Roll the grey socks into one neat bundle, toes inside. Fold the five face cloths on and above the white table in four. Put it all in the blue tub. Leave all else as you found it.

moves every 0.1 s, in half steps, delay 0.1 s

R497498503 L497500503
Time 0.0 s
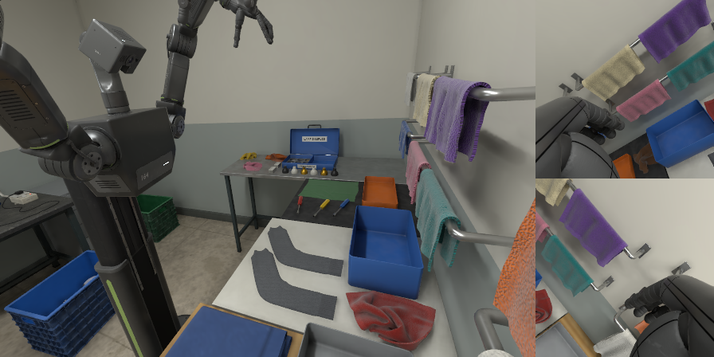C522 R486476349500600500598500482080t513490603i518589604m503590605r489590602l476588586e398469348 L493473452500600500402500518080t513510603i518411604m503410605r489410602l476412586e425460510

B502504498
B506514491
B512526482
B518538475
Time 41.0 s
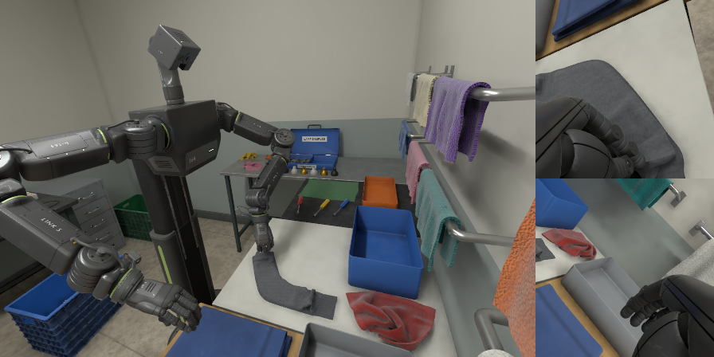C522 R446610343525597497596474488060t512503604i517576605m503576605r489577602l476577591e357528366 L481648443494595530484469594000t512457601i520459605m503459605r489458602l477456592e511564511

L499498502498500499500t497518503i502488503m499488502r500492500l498489502
L499498504493500498500t497531503i503476503m499478502r499476501l498479501
L499498504489500499500t497534502i502474501m499475501r500475500l500478500
L499498504485500498500t500521500i499481499m501486499l501485499
L501498504483500498500i497490498m501491499l501491498
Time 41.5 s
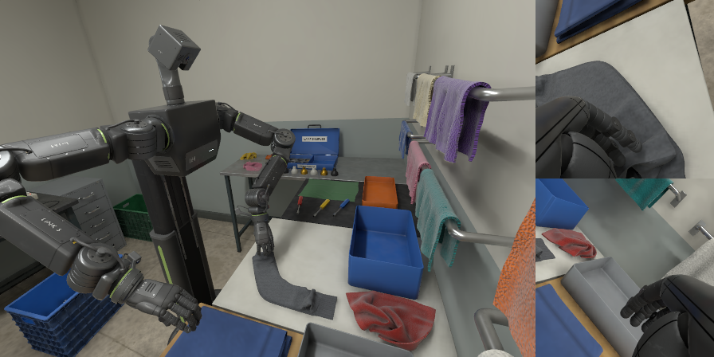C522 R446610342525597497596475488060t512503604i517576605m503576605r489577602l476577591e357528366 L481648443495596528484472595029t509482604i523440608m502440607r488438603l475437593e511564512

L501498504482500496500t502503500l501496499
L499500504482500496500i498499499
L499500504482500496500i498500499m501499499
L499498502481500497500
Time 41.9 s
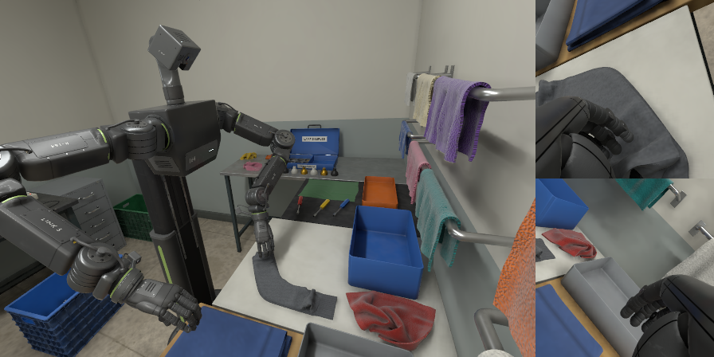C522 R446610343525597497596475488060t512503604i517576605m503576605r489577602l476577591e357528366 L481648443497598519483481597048t510491604i520430606m503431606r489430602l476429592e511566517

L499500504481500497500t501499501
L499504502482500496500e493516527
L499510502482500496500t501499500
L499516502482500496500t501499500i499501500
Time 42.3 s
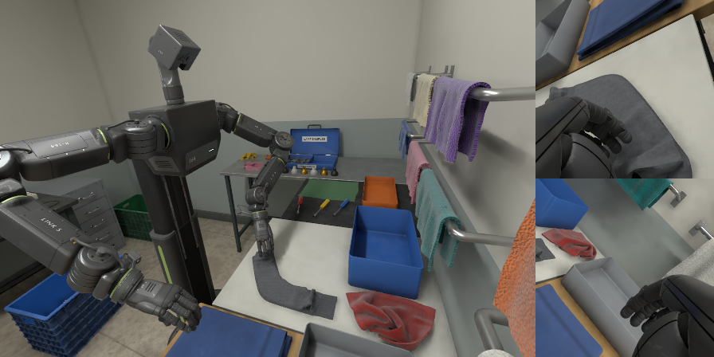C522 R446610343525597497596474488060t512503604i517576605m503576605r489577602l476577591e357528366 L481648443498600509483491598048t511491605i519430605m503431605r489430602l476429592e510569522

L499518502482500496500t501500500
L499520504485500498500
L499520502489500499500
L501520504
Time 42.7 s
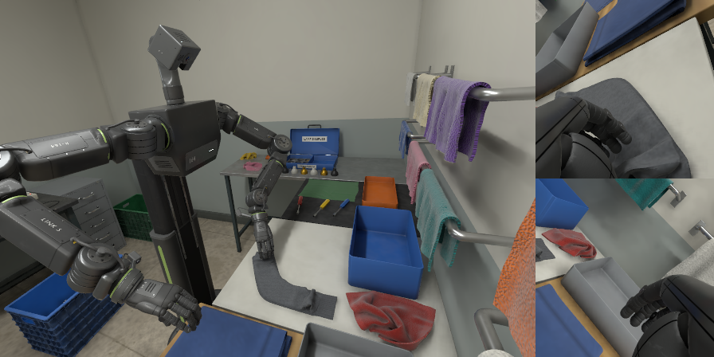C522 R446610343525597497596474488060t512503604i517576605m503576605r489577602l476577591e357528366 L481651442500600500483500599047t512491605i518431605m503431605r489430602l476429592e507573526

L499520502496500499500
L499520502
L499518502
L499516502
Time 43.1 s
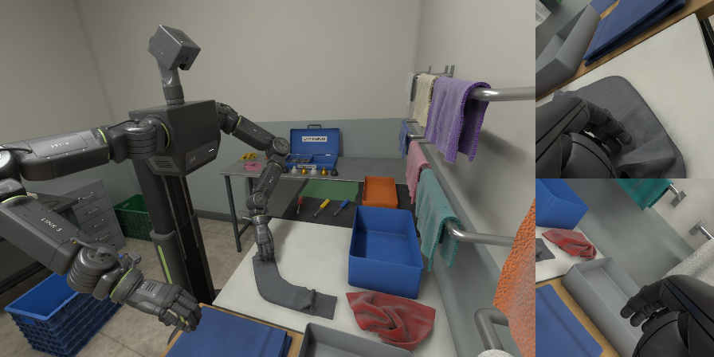C522 R446610343525597497596475488060t512503604i517576605m503576605r489577602l476577591e357528366 L481654442500600497483503598047t512491605i518431605m503431605r489430602l476429592e505576528

L501514502
L501512502
hold
L499504502
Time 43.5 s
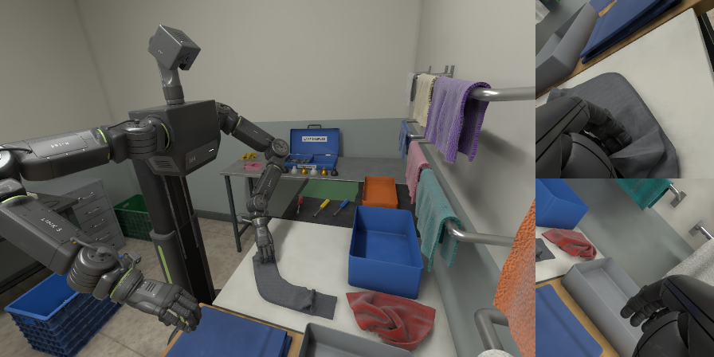C522 R446610343525597497596474488060t512503604i517576605m503576605r489577602l476577591e357528366 L481656442501600496483504598047t512491605i518431605m504431605r489430602l476429592e504578528

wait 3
L501502496t501498500i500502500m500502501r500502500l500501500
L501502489t500495500i500505500m500504500r500505500l500504500
L502502485i500505500m500505500
L502504483t500495500i500505500m500505500r500505500l500504500
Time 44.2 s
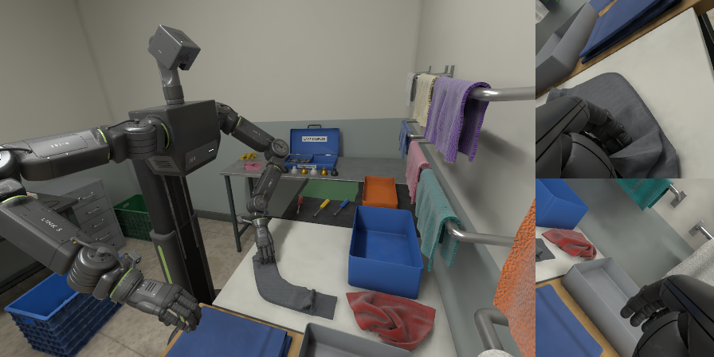C522 R446610343525597497596474488060t512503604i517576605m503576605r489577602l476577591e357528366 L481657442501600496483504598044t512490605i518433605m504434605r489432602l477430592e504578527

L502504483t500495500i500505500m500504500r500505500l500504500
L502502485i500505500m500504500r500505500
L503502487t501495500i500504500m500504501r500506500l500504500
L503504487t501495500i500504500m500504501r500506500l500504500
